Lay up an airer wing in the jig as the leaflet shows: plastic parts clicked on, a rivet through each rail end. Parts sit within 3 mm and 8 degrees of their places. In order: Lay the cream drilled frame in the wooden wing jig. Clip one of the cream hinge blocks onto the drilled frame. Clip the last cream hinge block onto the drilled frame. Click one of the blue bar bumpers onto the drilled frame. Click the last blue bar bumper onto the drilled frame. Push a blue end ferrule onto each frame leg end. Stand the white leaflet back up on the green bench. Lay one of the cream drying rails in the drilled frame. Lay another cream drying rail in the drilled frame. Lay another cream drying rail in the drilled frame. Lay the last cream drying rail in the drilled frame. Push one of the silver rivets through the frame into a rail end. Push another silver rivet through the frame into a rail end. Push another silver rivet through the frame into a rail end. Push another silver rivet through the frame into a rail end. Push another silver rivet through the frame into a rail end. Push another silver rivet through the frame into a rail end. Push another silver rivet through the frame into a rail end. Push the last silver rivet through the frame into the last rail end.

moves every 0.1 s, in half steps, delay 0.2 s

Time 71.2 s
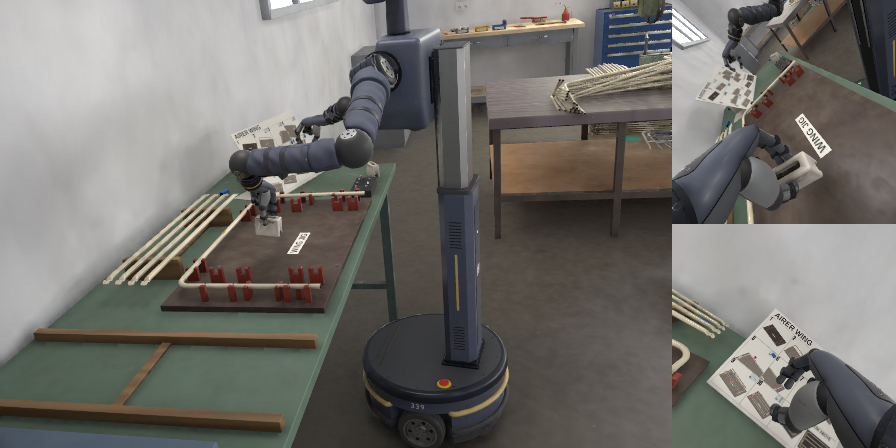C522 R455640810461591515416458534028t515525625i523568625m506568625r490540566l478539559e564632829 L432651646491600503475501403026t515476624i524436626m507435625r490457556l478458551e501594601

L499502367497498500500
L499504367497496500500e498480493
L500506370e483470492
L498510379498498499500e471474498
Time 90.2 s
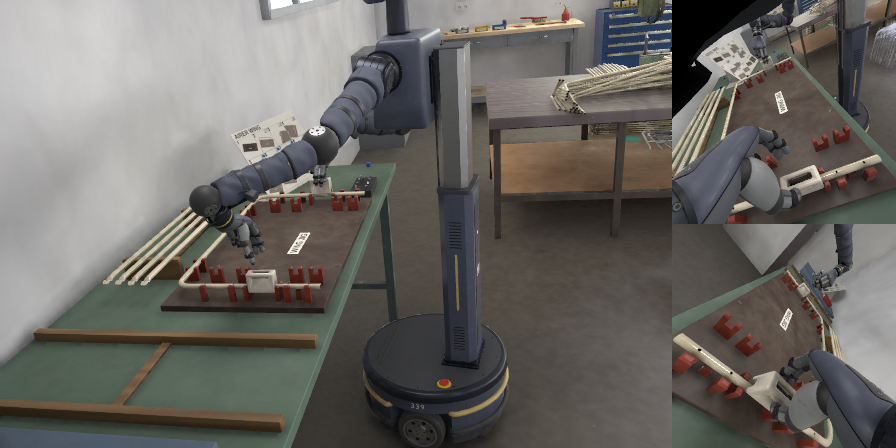C522 R468664764477597500475494403026t516527624i524568626m506568625r490543556l478542551e550634825 L430654596524597496490499401050t515486625i524421626m507421626r490460566l479461559e478592609

R500520500
R500514500
R500506500
hold
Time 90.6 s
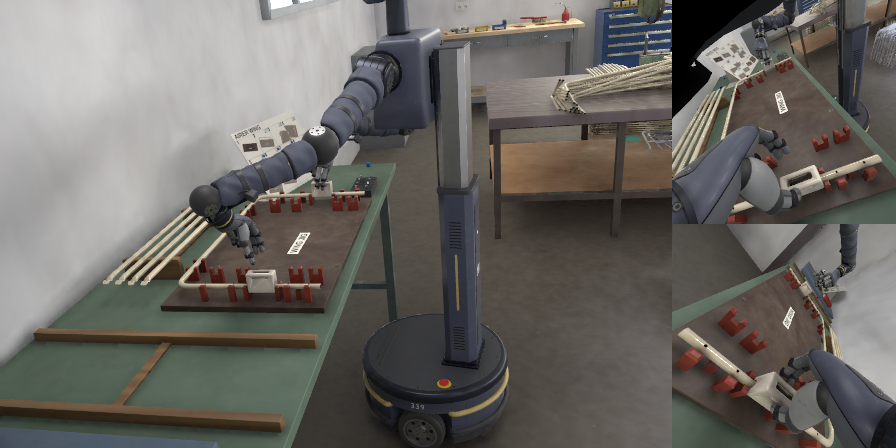C522 R469668764474597501475494403026t515527624i524567626m506568625r490543556l478542551e552635825 L429654597524597496490499401050t515486625i524421626m507421626r490460566l479461559e478592609

hold
hold
Rt502516496i499491497m500493497r500499501l500500501
R500502500t504528490i498485495m499487495
R500506500t506541481i497478492m499480491
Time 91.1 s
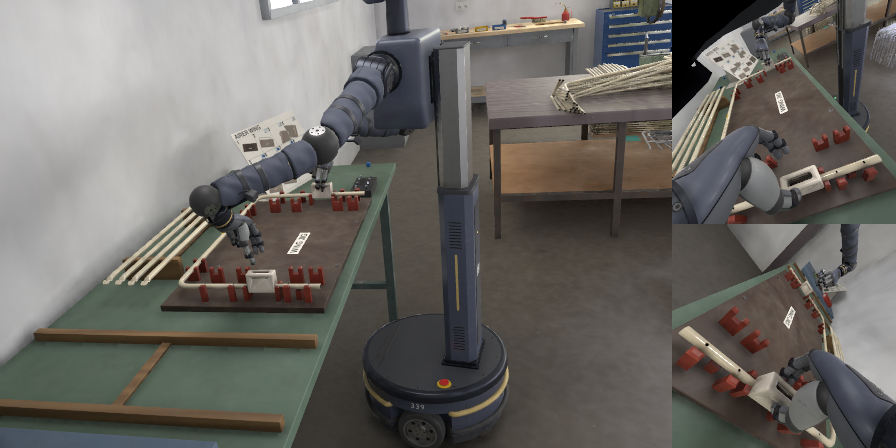C522 R469668764474597501475494403026t514527624i524567626m506568625r490543556l478542551e553635825 L429654596524597496490499401050t515486625i524421626m507421626r490460566l479461559e478592609

R500508500t506541481
R500510500i497478492
R502514501r499501499
R502518501l500500499
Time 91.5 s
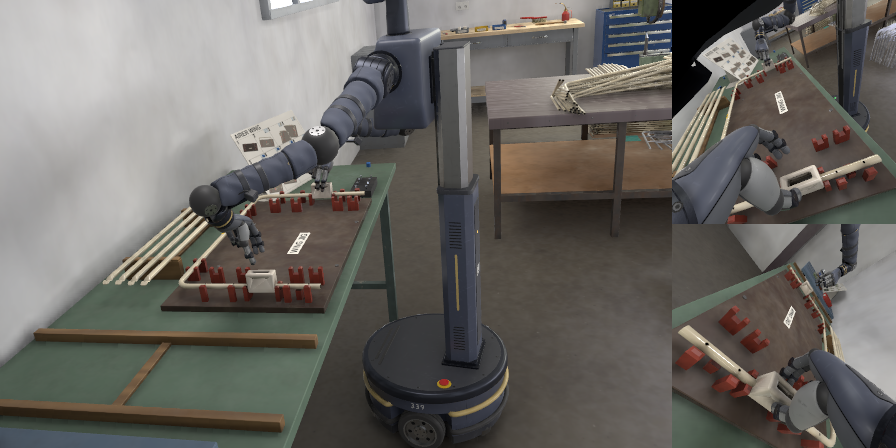C522 R469669764473596501475494403024t514528624i524566625m507567624r490542557l478542552e553635825 L430654596524597496490499401050t515486625i524421626m507421626r490460566l479461559e478592609

R500522500
R500526500
R500528503t506541480i497479492m499481492
R499528502
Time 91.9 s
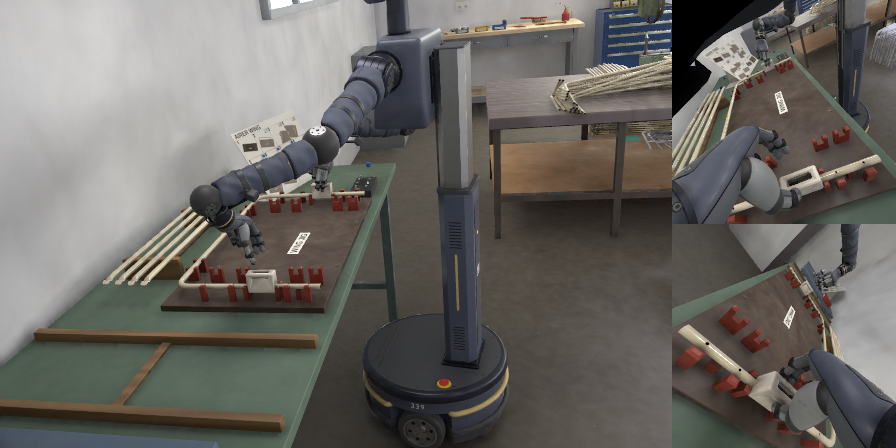C522 R469669764473596500475493403024t514529624i524566625m507567624r489543556l478542551e553635825 L430654596524597496490499401050t515486625i524421626m507421626r490460566l479461559e478592609

R499528502
hold
hold
R499516502t506535485i498482494m499484494
R499506502t505531488i499484495m499486495
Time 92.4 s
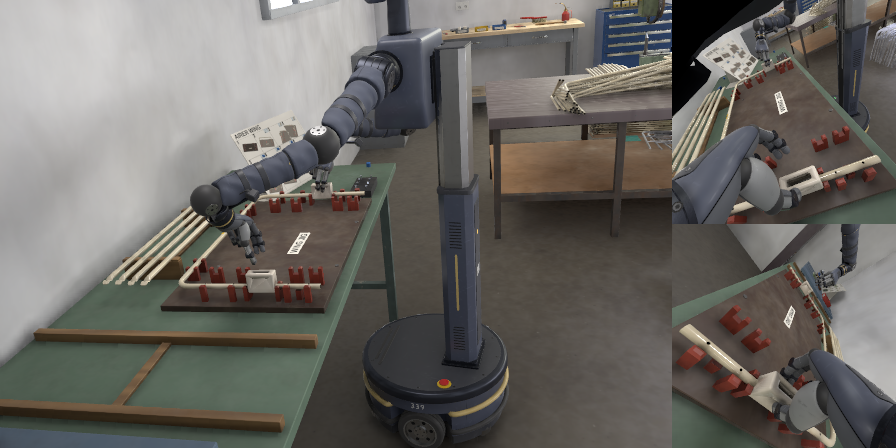C522 R469669764472596500475493403023t513529624i523566625m507568624r489543556l478542551e553635825 L430654596524597496490499401050t515486625i524421626m507421626r490460566l479461559e478592609

R499496502t505528490i499486496m499488496
R499488502t504526491i499487496m499489496
R500488500t503524492i498487496
Rt503523492i498488496m500490496
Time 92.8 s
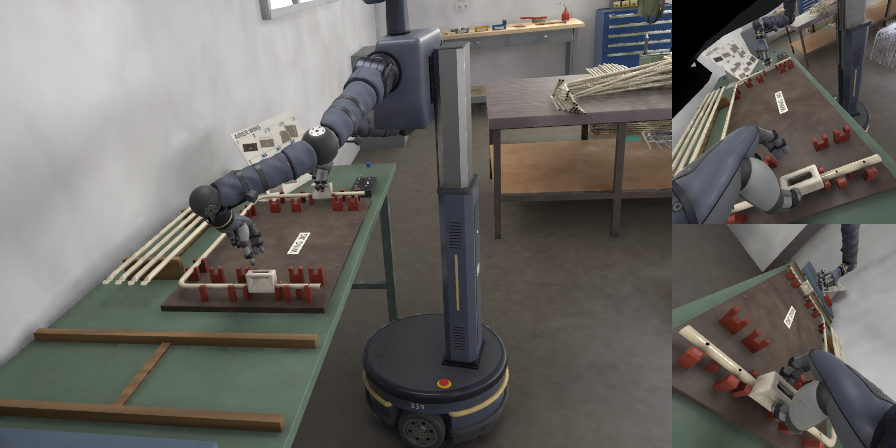C522 R469668764474597501475494403024t514528624i524567625m506568625r489543556l478542551e552635825 L429654596524597496490499401050t515486625i524421626m507421626r490460566l479461559e478592609

R500496500t503522493i498488497
Ri498489497
Rt502521494m499491497
hold
R500502500
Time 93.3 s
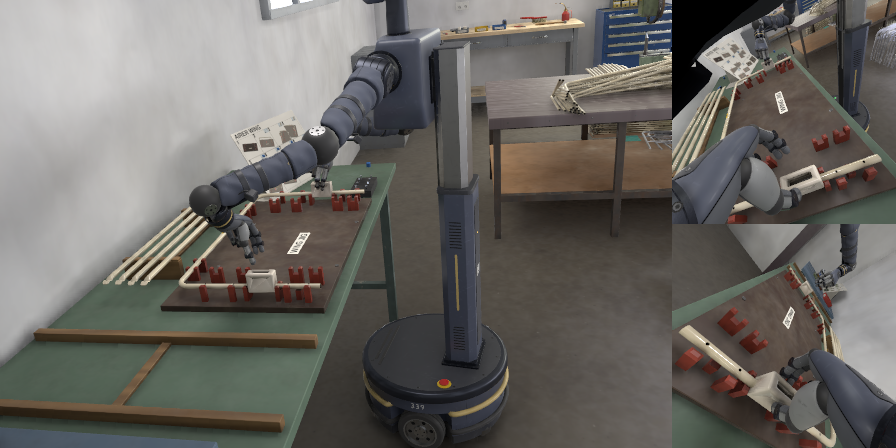C522 R469668764474597501475494403025t514528624i524567625m507568625r489543556l478542551e552634825 L429654596524597496490499401050t515486625i524421626m507421626r490460566l479461559e478592609

R500510500t502520494
R500512500
hold
hold
Rt502515496i499492498m500493498
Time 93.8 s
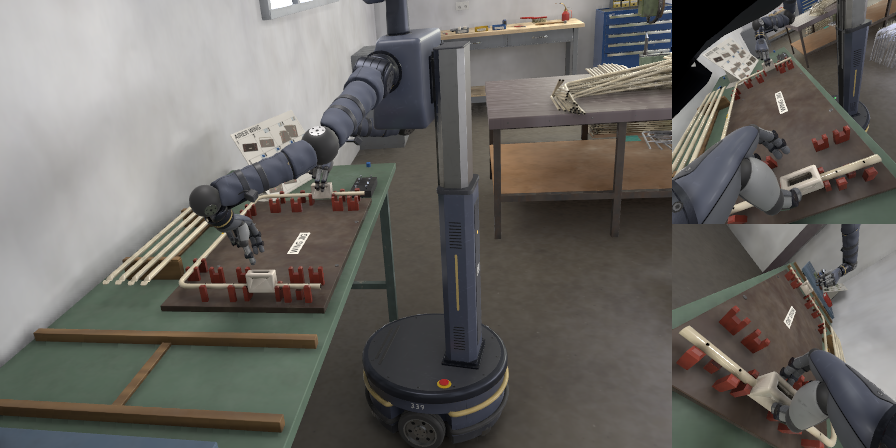C522 R469669764474596501475494403025t514528624i523567625m506568625r489543556l478542551e553634825 L429654596524597496490499401050t515486625i524421626m507421626r490460566l479461559e478592609

Rt501505499i500497499m500498499
Rt500499500i500501500m500501500
Rt500498500i500502500m500502500
Rt500497500i500503500m500503500
Rt500496500i500504500m500504500
Rt501488500i500510500m500510500r500498503l501499504
Rt501490500m500507500r500499503l500499503
Rr500498506l501498506
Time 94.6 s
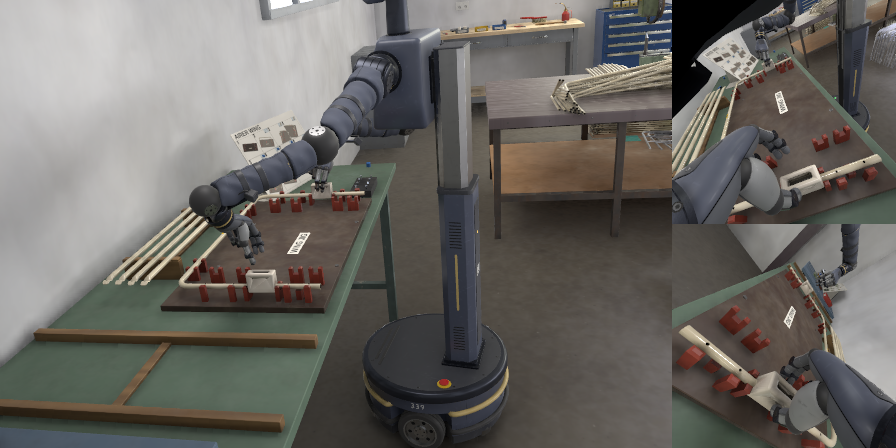C522 R469669764474596501475494403032t514524624i524571625m506572625r489543556l478542551e553634825 L429654596524597496490499401050t515486625i524421626m507421626r490460566l479461559e478592609

Rm500501500r500499503l500500503
Rr500500502l500500503
Rr500500502l500500502
hold
